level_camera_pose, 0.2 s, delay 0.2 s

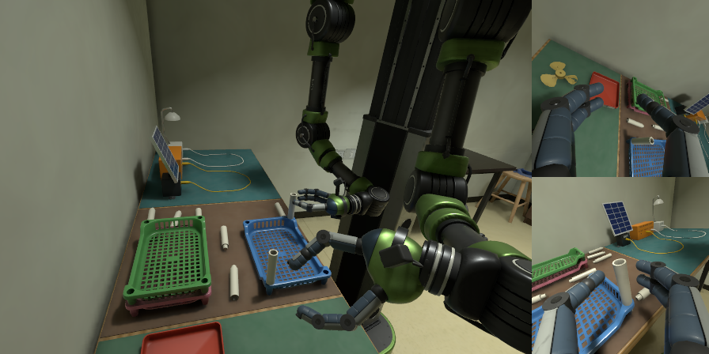R 142 419 749, -93 10 36, 37 8 93, 43, tips 0 -30 145, 12 30 147, -12 30 147. L 73 279 262, -89 45 5, -21 -50 84, 46, tips 0 32 145, 12 -31 147, -12 -31 147. Base. Camera 538, 3 42 91, 100 -7 0
R535605437407510536537508593043t500500500i500500500m500500500 L518570315411545505479450584046t500500500i500500500m500500500 B500500500

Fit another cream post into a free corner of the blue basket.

R535599437418541540549516586046t500499500i500501500m500501500
